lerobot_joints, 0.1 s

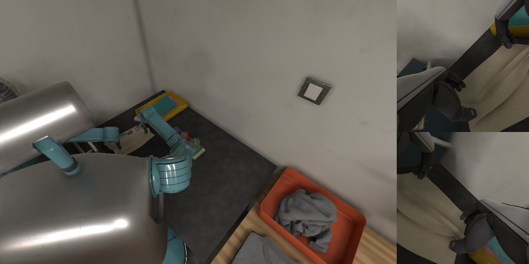R joints 50 11 -42 77 34 -66 1, 590 -52 43, 1 0 -100, 80 59 1, 56, tips 15 11 124, 21 82 125, 4 82 125. L joints 80 18 -102 99 38 -97 123, 492 92 43, 2 1 -100, -82 -58 -2, 56, tips 15 -11 124, 21 -82 125, 4 -83 125. Torso joints 305. Base. Camera -204 -274 903, 64 -10 -76, -15 -99 1
{"right_j1.pos": 49.8, "right_j2.pos": 11.5, "right_j3.pos": -42.0, "right_j4.pos": 76.6, "right_j5.pos": 34.3, "right_j6.pos": -65.6, "right_j7.pos": 1.0, "right_grip.pos": 58, "right_thumb_x.pos": 14.6, "right_thumb_y.pos": 11.5, "right_thumb_z.pos": 124.2, "right_index_x.pos": 21.3, "right_index_y.pos": 82.5, "right_index_z.pos": 125.3, "right_middle_x.pos": 4.1, "right_middle_y.pos": 82.4, "right_middle_z.pos": 125.3, "left_j1.pos": 80.3, "left_j2.pos": 17.9, "left_j3.pos": -102.0, "left_j4.pos": 99.2, "left_j5.pos": 38.4, "left_j6.pos": -96.7, "left_j7.pos": 122.8, "left_grip.pos": 58, "left_thumb_x.pos": 15.1, "left_thumb_y.pos": -11.4, "left_thumb_z.pos": 124.1, "left_index_x.pos": 21.3, "left_index_y.pos": -82.3, "left_index_z.pos": 125.5, "left_middle_x.pos": 4.2, "left_middle_y.pos": -82.5, "left_middle_z.pos": 125.3, "t1.pos": 304.8, "forward.pos": 0.0, "left.pos": 0.0, "turn_left.pos": 0.0}

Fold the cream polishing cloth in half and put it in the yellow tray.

{"right_j1.pos": 49.6, "right_j2.pos": 11.9, "right_j3.pos": -41.8, "right_j4.pos": 77.7, "right_j5.pos": 34.4, "right_j6.pos": -66.3, "right_j7.pos": 1.3, "right_grip.pos": 59, "right_thumb_x.pos": 14.8, "right_thumb_y.pos": 10.9, "right_thumb_z.pos": 124.1, "right_index_x.pos": 21.3, "right_index_y.pos": 82.9, "right_index_z.pos": 125.3, "right_middle_x.pos": 4.1, "right_middle_y.pos": 82.8, "right_middle_z.pos": 125.3, "left_j1.pos": 80.4, "left_j2.pos": 18.0, "left_j3.pos": -101.8, "left_j4.pos": 99.4, "left_j5.pos": 38.6, "left_j6.pos": -96.9, "left_j7.pos": 122.8, "left_grip.pos": 59, "left_thumb_x.pos": 15.3, "left_thumb_y.pos": -10.8, "left_thumb_z.pos": 124.0, "left_index_x.pos": 21.3, "left_index_y.pos": -82.7, "left_index_z.pos": 125.5, "left_middle_x.pos": 4.2, "left_middle_y.pos": -82.8, "left_middle_z.pos": 125.3, "t1.pos": 304.8, "forward.pos": 0.1, "left.pos": 0.1, "turn_left.pos": 0.0}
